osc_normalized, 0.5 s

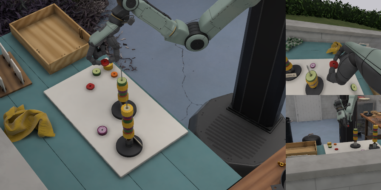R 620 -359 981, 26 33 -91, 80 -60 0, 16, tips 23 31 129, 24 79 130, 8 54 76, -13 51 68. Camera 1543 618 2275, -51 -43 -74, -64 77 -1

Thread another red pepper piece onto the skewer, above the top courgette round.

[0.006, 0.480, 0.314, 0.004, -0.003, 0.159, 0.98, 0.000, 0.000, 0.000, 0.000, 0.000, 0.000, 0.000, 0.000, 0.000, 0.000, 0.000, 0.000]
